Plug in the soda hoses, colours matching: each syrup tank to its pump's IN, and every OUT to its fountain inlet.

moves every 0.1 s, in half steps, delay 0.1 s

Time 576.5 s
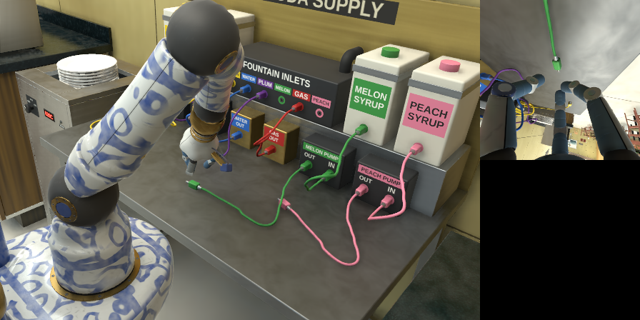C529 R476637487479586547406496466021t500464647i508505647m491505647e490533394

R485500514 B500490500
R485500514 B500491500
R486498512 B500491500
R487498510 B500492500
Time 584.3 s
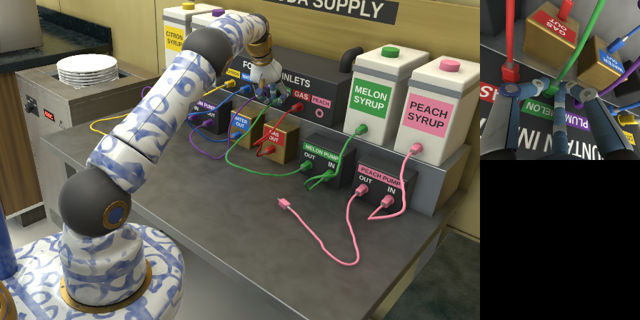C529 R530616553528589536426497567008t500474646i505501646m496502647e487555453

R517504518
Rm533481467
R515502514
R508502506
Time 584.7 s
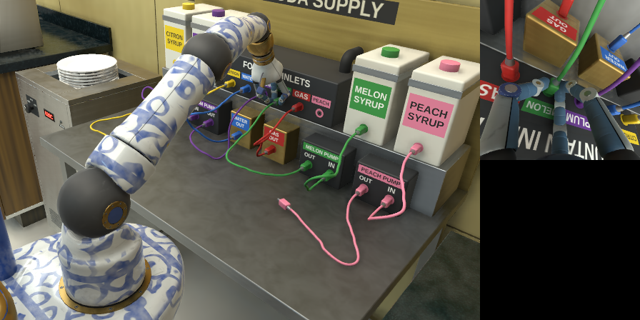C529 R530616554528589535426497568008t500474645i506501647m497501647e487558455

R501502498
R501502498
hold
hold
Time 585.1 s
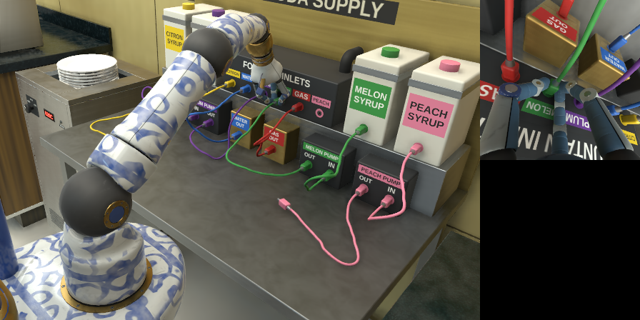C529 R530616553528589536426497567008t500474645i506501647m496502647e487555454

Rt500509496i480491485m520489484
Rt500484500i503504500m495503500
Rt500485499
Rt500485499
Rt500495500
Rt500504501m497501500
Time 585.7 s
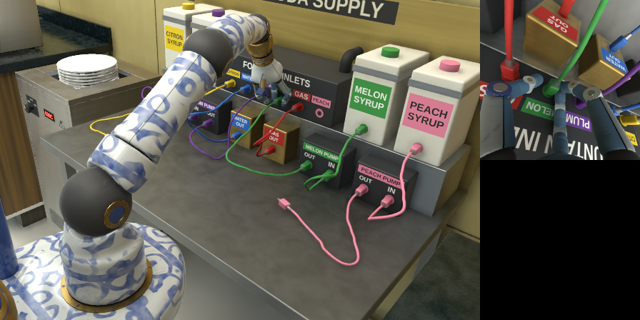C529 R531616554528589536426497567023t500460645i508504646m493504647e488555454

Rt500507501m495501500
Rt500506501m494502501
Rm492502502
Rm491502503
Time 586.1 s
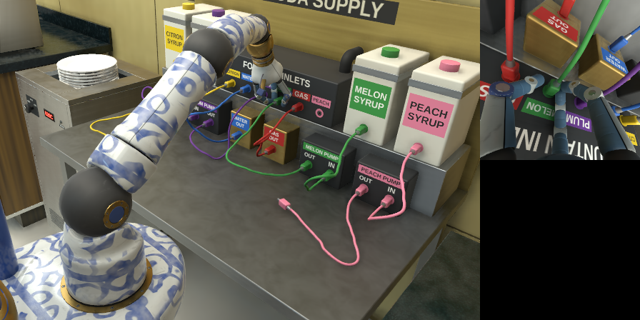C529 R531616553528589536425497567020t500464646i509505647m493505645e488555453

Rt500501500m490501504
Rm490501505
R500496500m490500504
R494482495m491500504
R484464488m492499503
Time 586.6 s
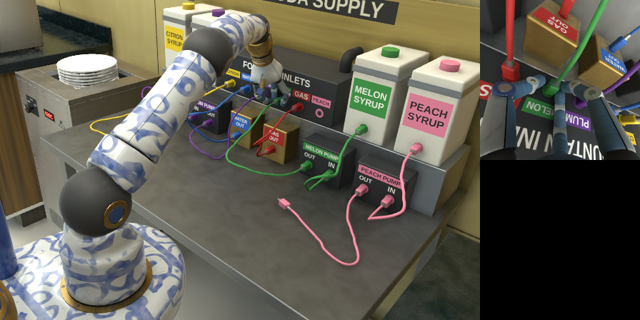C529 R530615553528589536425497566021t500466646i509505647m490505648e488554453

R465452466m497500501
R448450443m505500498
R433460422499498502500t500499501m507500497
R428478410496494502500m506500497
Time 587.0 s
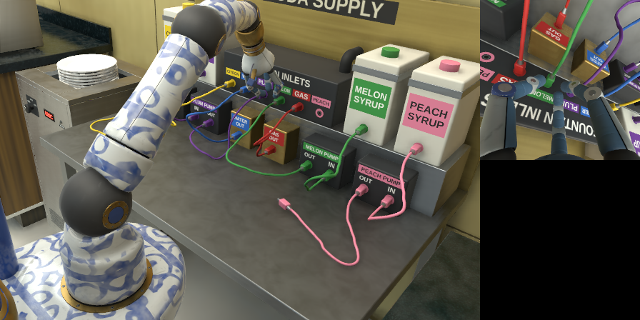C529 R522606544529588537425497567023t500466646i509505647m486505649e484543445

R425492403492486501500
R426500402489480502500m502500499
R429506401486474502500
R436512399486470502500
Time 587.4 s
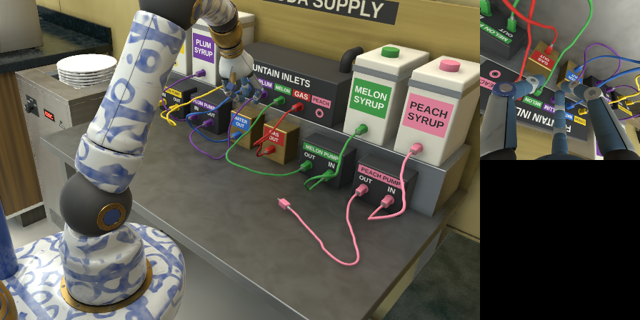C529 R506604524525590535419499558021t500465647i509505647m491505647e475527427

R448520396485466504500
R461526393485464504500
R476536392485462504500
R488542393486462505500
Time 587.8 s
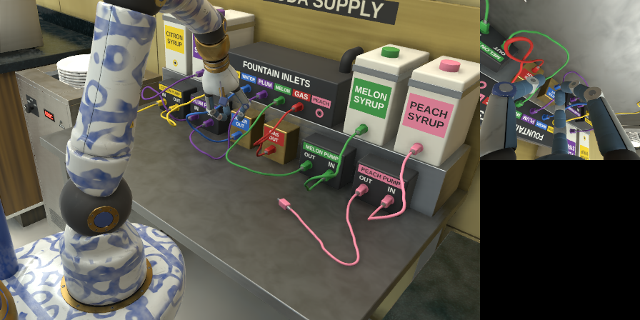C529 R496609501515593532407503537021t500465647i509505647m491505647e464519411

R504550395488460506500
R519556399488460506500
R533562407488462506500
R544566413491464506500e550506487
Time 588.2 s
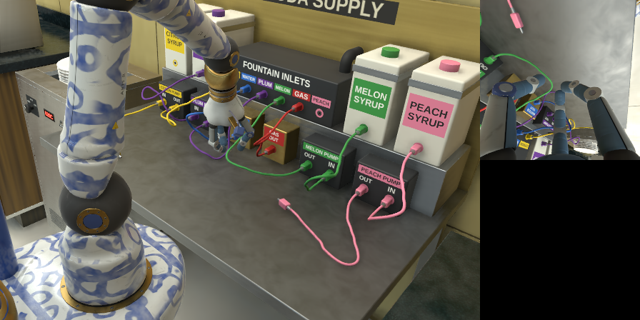C529 R498620479504596527400501509021t500465647i509505647m491505647e457517404

R555570421494466505500
R561572429495470504500
R558568446496476502500
R552556461497484500500
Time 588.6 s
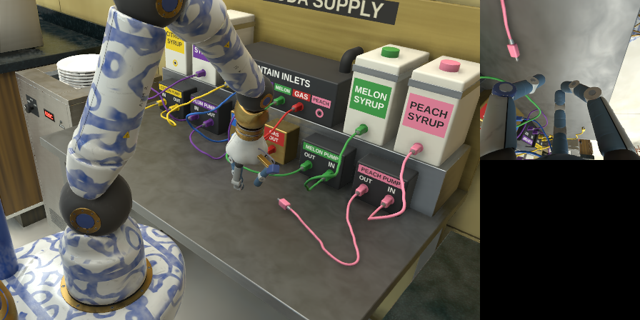C529 R509635463494597523401497485021t500465647i509505647m491505647e472520401

R536538475497490500500
R524524485
R509512494498498499500
R504502498
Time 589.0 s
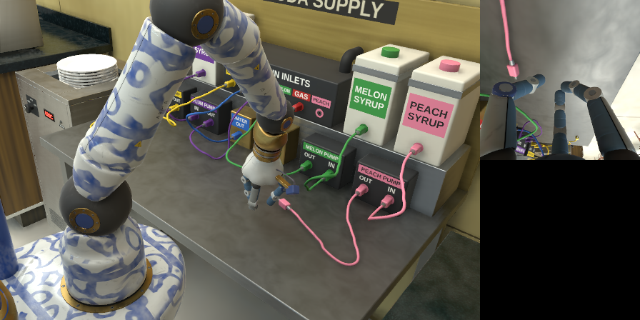C529 R515643458491597521402496478021t500465647i509505647m491505647e484525399

R500498500
hold
hold
hold
R504502511498496499500
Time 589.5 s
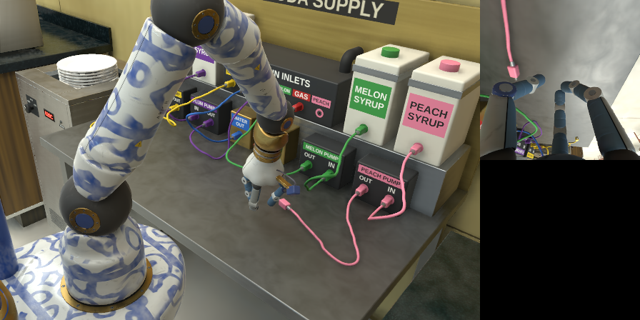C529 R516643458492597521402496478021t500465647i509505647m491505647e484525399

R508504523497492498500
R511508536492486494500
R514508541488482493500
R517510543486478492500
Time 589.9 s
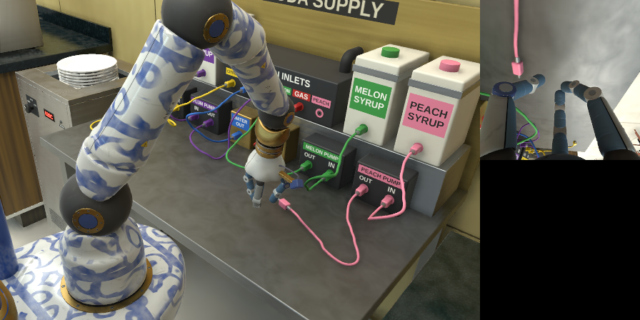C529 R518644463493598516404498471021t500465647i509505647m491505647e487526403

R522510544486474492500
R526510542483472492500
R531512541485474494500
R536512535489482494500
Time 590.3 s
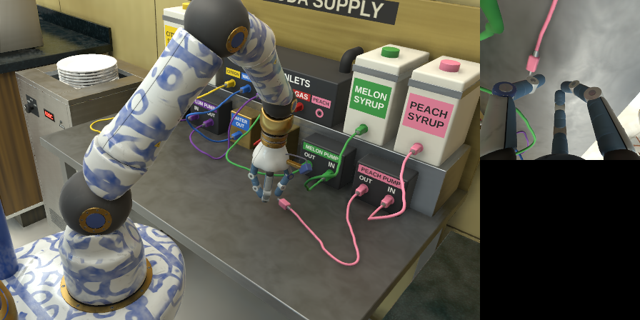C529 R523647472496600503412498453021t500465647i509505647m491505647e493532413

R535508527492490497500
R528506516497494498500
R518504509
hold
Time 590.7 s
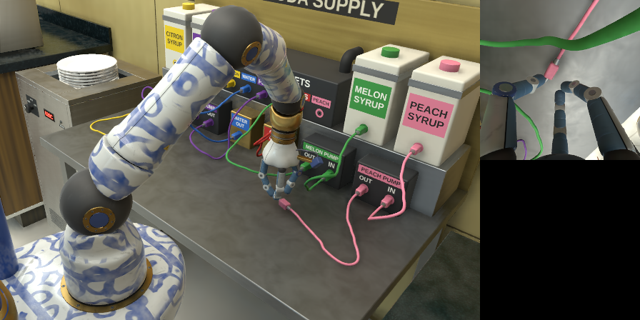C529 R530649477497600498416497446021t500465647i509505647m491505647e499538420

hold
R500500500
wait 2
R504506498494502498500
R508514496488504493500
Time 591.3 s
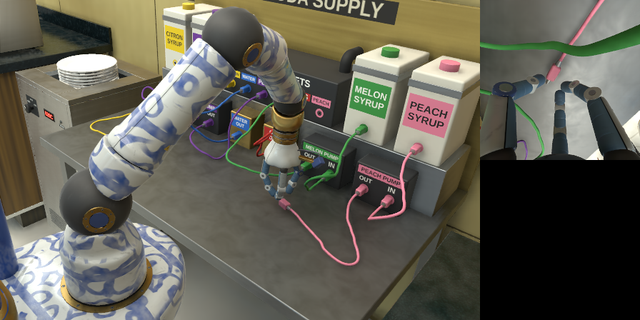C529 R530649477498600499416498446021t500465647i509505647m491505647e499539420

R508522496481504488500
R505526496480504487500
R503524500486502489500
R498520499
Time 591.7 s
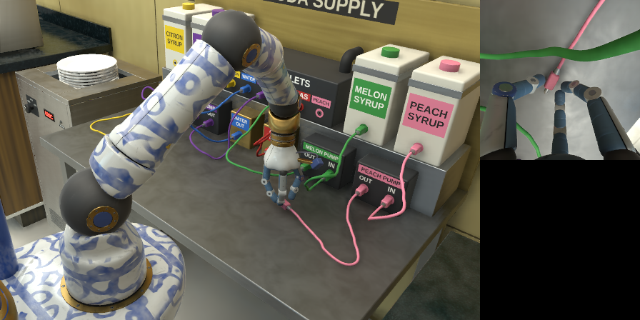C529 R532653476504599487414497449021t500465647i509505647m491505647e499542427

R493510492498500499500
R484504485
R472500477
R463498469502500501500
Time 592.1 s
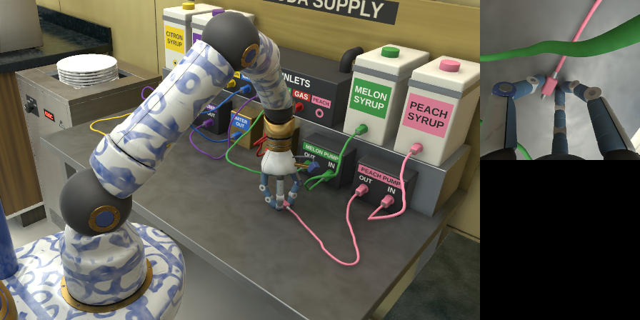C529 R531656474506599484414497449021t500465647i509505647m491505647e498542428

R459498464506498505500
R460500460511494508500
R466500462516492512500
R474500468521492516500
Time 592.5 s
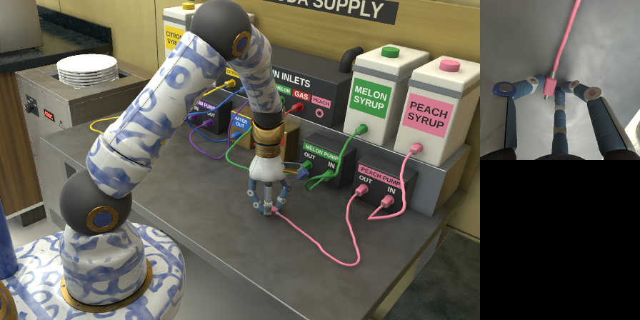C529 R522656467504599489415497447021t500465647i509505647m491505647e494536422

R485500474526490519500
R493500480527488521500
R499500484528488523500e547522415
R503502490529490525500e562542401
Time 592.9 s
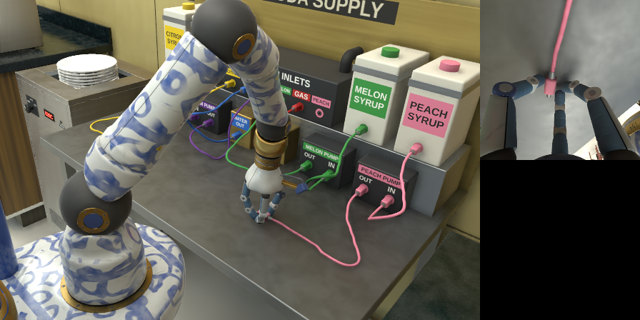C529 R518656462492599506420497441021t500465647i509505647m491505647e497534409

R507502490529490525500e564556398
R509500492526490522500e560566405
R508500493523490520500e550566417
R506502495518492516500e539564432
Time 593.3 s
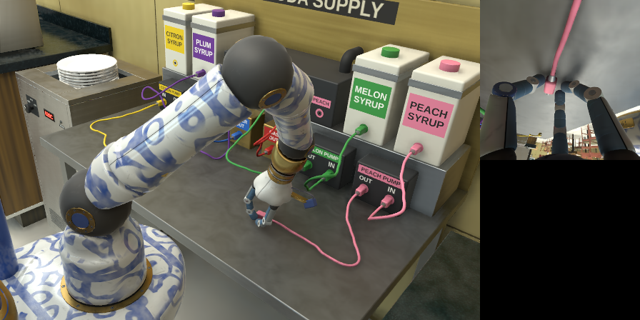C529 R518656461474594524425496434021t500465647i509505647m491505647e509544389

R504500498510496510500e523542460
R500500500
hold
hold
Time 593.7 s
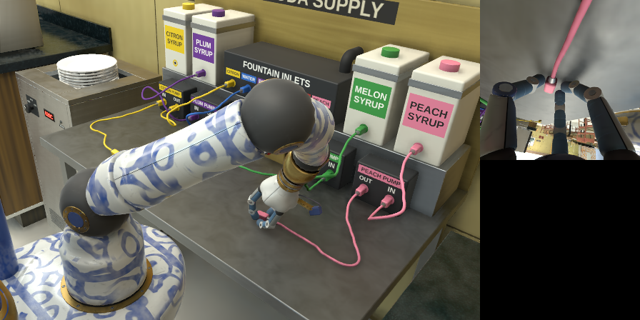C529 R518656460466589531428496431021t500465647i508505647m491505647e515553379

R503500500505500504500t500504500i498499500m503499500e508518483
R506500499508500506500t500506500i496497500m505498500e514534468
R506500499505502506500t500506500m505497500
Rt500506500i496498500
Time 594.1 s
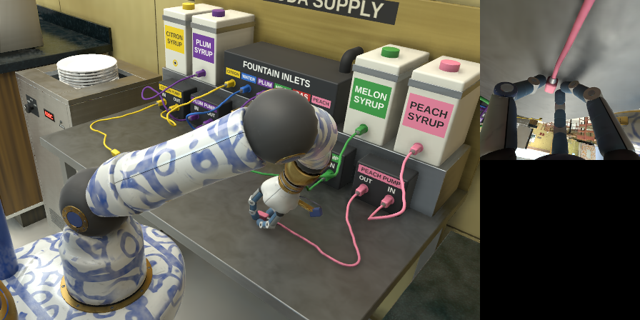C529 R519656461464587533428497431017t500468647i507504647m493504647e516557376

R499500502500500500500t500503500
Rt500511496i485493491m515492490
Rt500521490i474486478m527485477
Rt500529485i467481467m535480466
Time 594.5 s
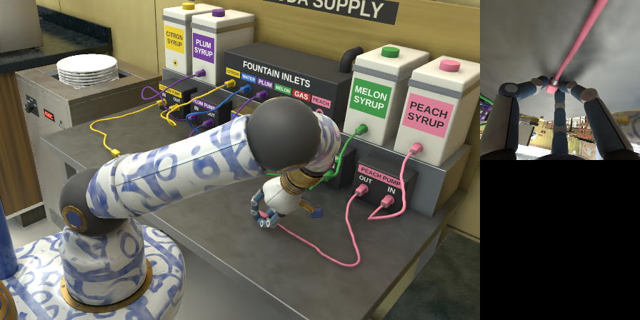C529 R519656461463586534428496431012t500472647i506503648m494503648e517558375

R498492499t500527486m534481467
R498484499t500527486i467483469e498504489
R500478500e498506483
R501476498e497502488
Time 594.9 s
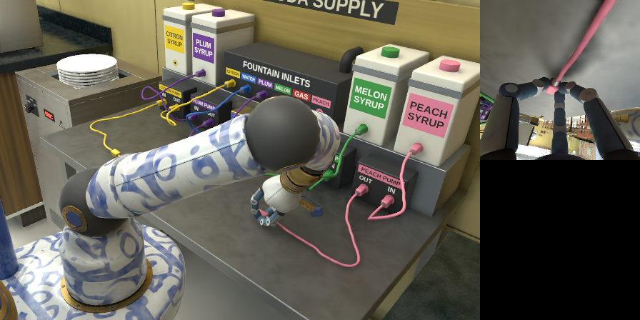C529 R519654461463587534428496431008t500474645i504501646m495502647e516558374

R500482500
hold
hold
hold
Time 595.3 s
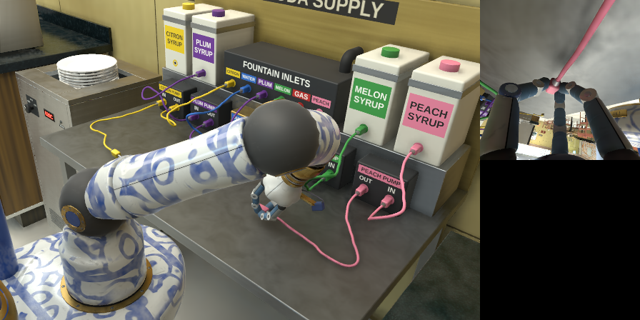C529 R519651461463587534428496431008t500474645i504501646m495502647e516557373

R496472499500512500500e488494479
R491446498502526501500e476486459
R487434498502540501500e459466454
R486434502502552501500i468482469e440440467
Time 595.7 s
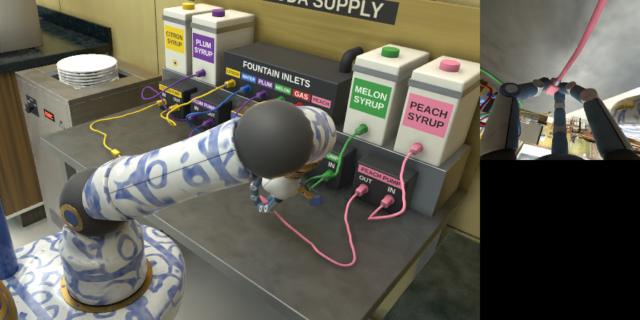C529 R518643461468586539420497441008t500474645i504502646m495502647e513556368

R484434508502560501500e424422485
R486434512502560501500
R491428518502560501500
R495424524502560501500
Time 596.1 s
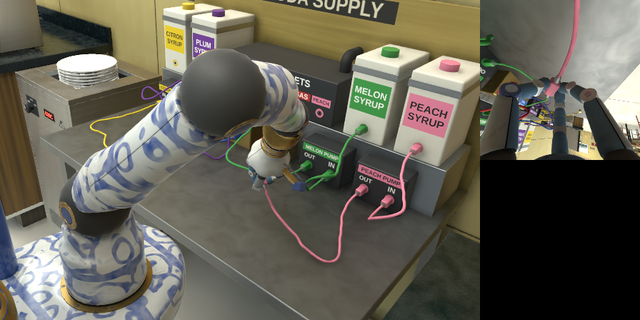C529 R516629463487586549402497481008t500474645i504502646m495502647e498540365

R500424533502560501500
R509428542502560501500
R518440559502560501500
R527454571502558501500
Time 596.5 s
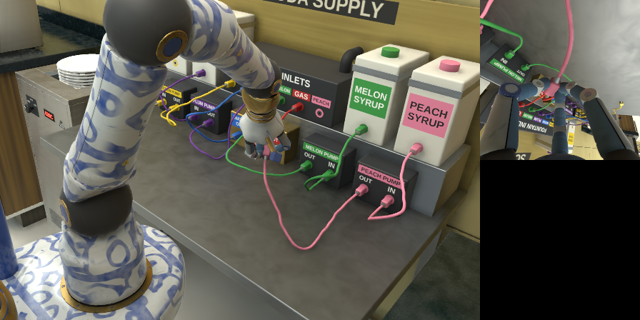C529 R518613470510586550403497526008t500474645i504501646m495502647e476524374

R535470574502546501500
R534480571503536500500e499496574
R535486569503532500500e532510554
R543500580501524498500
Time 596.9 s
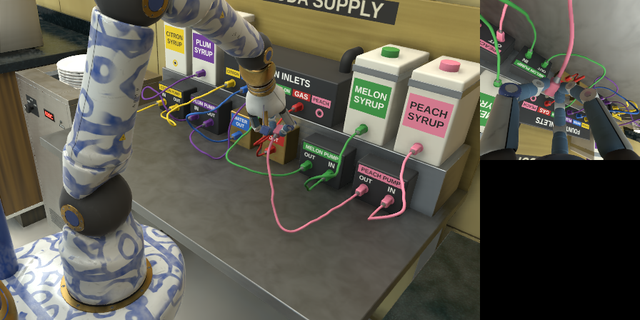C529 R525607485526586545417496556008t500474645i504501646m495502647e468518395

R548516592500518500500
R552528594500512500500
R552532584498508499500
R550532570
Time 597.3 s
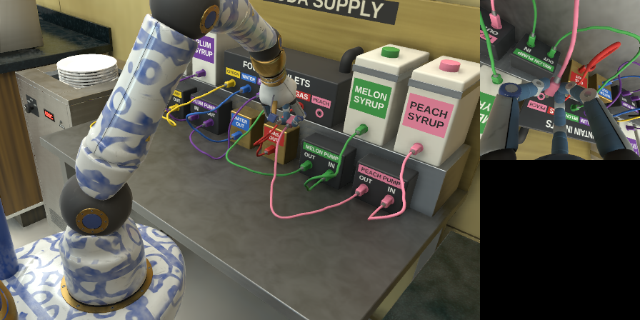C529 R535610504530586541425495565008t500474645i504501646m495502647e482525408

R547532558500502497500
R542528544
R537526538
R533524533
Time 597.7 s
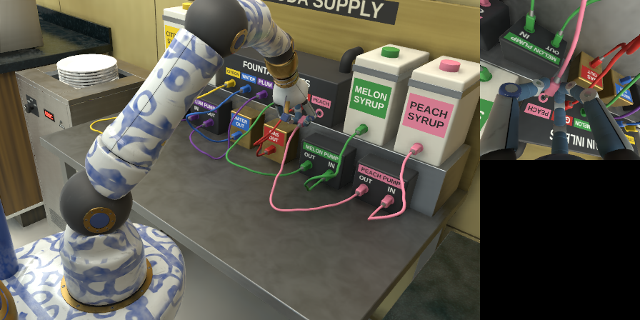C529 R545615516532586540426496567008t500474645i504501646m495502647e493534420

R525520526
R515510514
hold
hold
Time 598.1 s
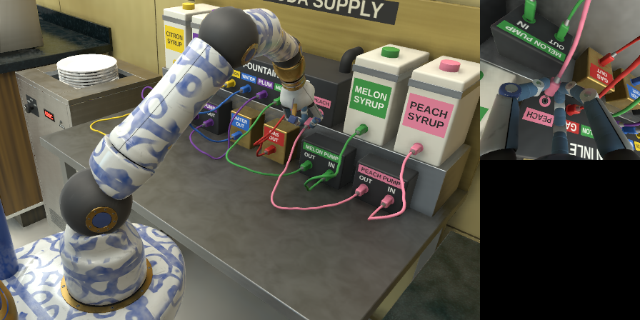C529 R549618521532586540425496566008t500474645i504501646m495502647e497540425

hold
hold
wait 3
R501496506495500506500
R501492508489502512500
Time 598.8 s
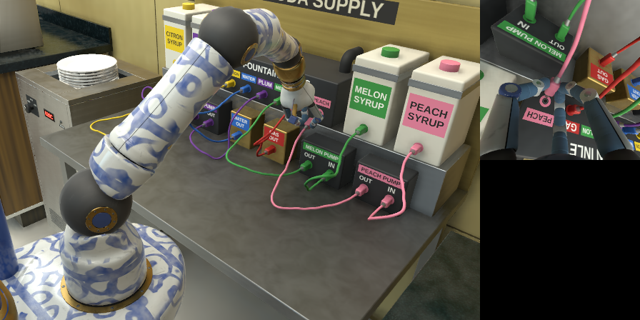C529 R549618521532586540425496566008t500474645i504501646m495502647e497540425

R503492512481502516500
R502490514477502520500
R505492514477502520500
R508494513482502517500
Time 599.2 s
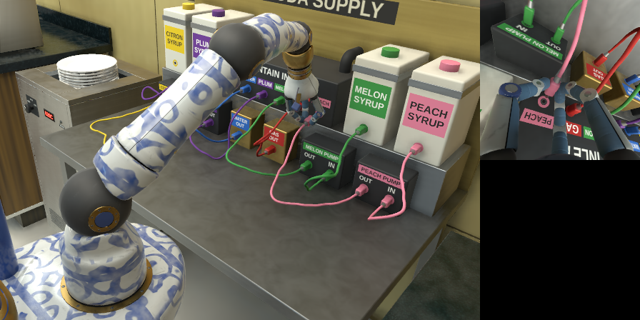C529 R550617524520594527427496568008t500474645i504501646m495502647e501547432

R508498513490500510500
R510500513
R510500510
R510498510498502499500
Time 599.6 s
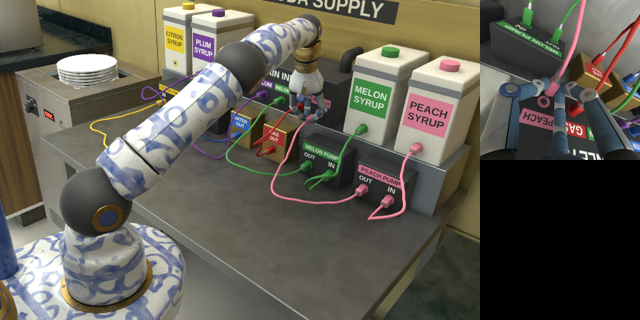C529 R551616526515597521427496568008t500474645i504501646m495502647e502557442

R508498509
R508500509
R507498508501500498500
R505496506504500498500
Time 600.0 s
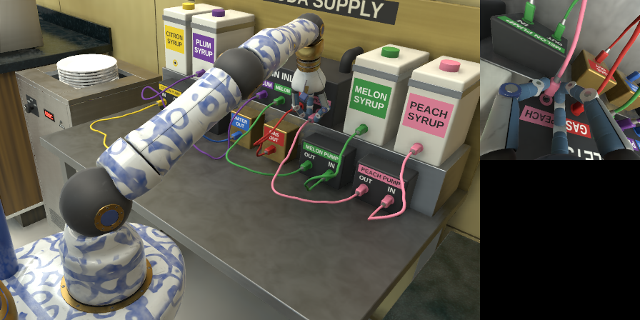C529 R553616528515597520427497569008t500474645i504501646m495502647e502561446

R505496504508500493500
R502494501510500490500
R499492502513498490500
R500492500513498490500
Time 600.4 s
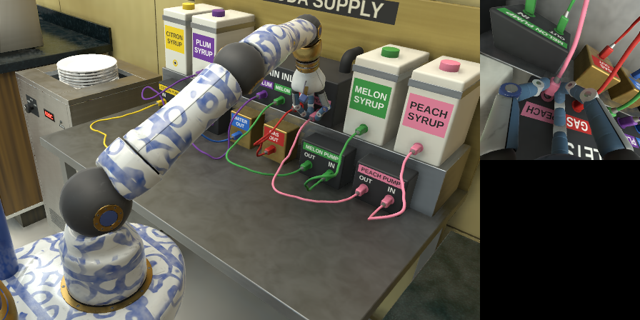C529 R554616529520595525427497568008t500474645i505501646m495502647e502558443

R501494498514498488500
R500494500514500488500
R500494500509500492500
hold
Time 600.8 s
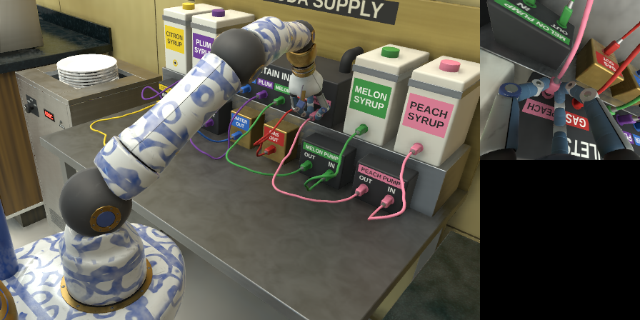C529 R554615529527590534426496568008t500474645i505501646m495502647e501550435

hold
R502492501
R503490502
R504490505
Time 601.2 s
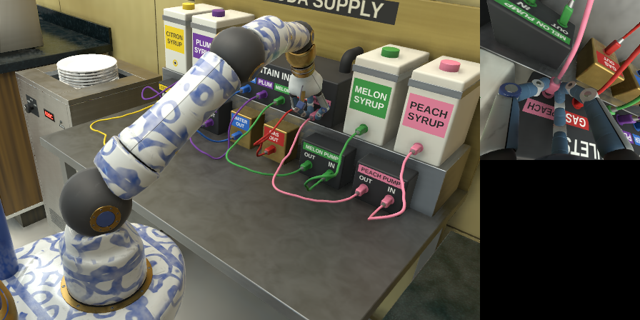C529 R554615529527590534426496567008t500474645i505501646m495502647e501549435

R506492509
R510494513
R514494515
R515496516
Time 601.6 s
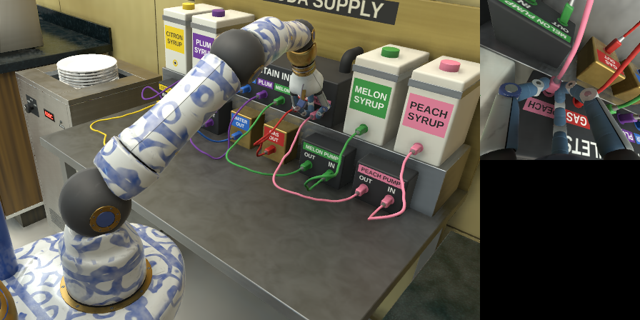C529 R555615530527590534426496568008t500474645i505501646m496502646e501551436

R512496517
R512496517
R514496518
Rm531482469
